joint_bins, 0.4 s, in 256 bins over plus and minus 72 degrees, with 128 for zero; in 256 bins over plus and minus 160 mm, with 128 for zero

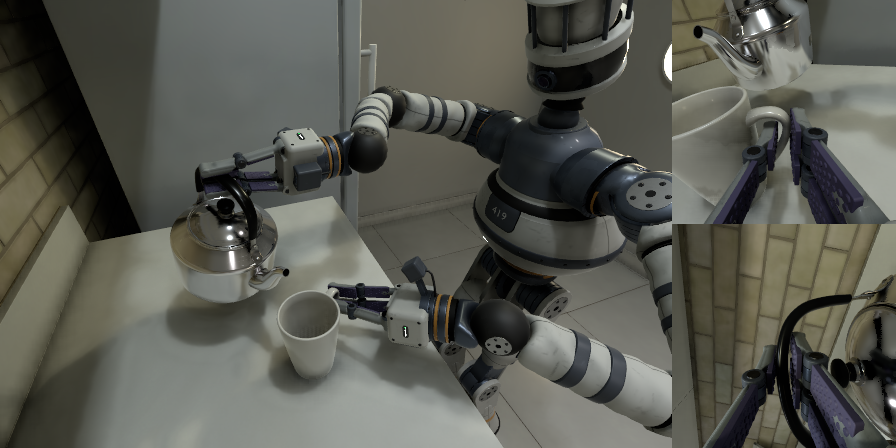R joints 115 1 81 66 -164 -57 -9, 656 53 277, 99 11 4, 6 -18 -98, 12. L joints 54 58 134 112 -111 -24 172, 519 141 76, 72 -66 -20, -69 -70 -19, 11. Torso joints 443. Camera 634 496 483, -26 -78 -57, -94 33 -2

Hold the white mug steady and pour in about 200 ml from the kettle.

132 122 117 128 127 125 132 0 128 128 128 128 128 128 128 17 129
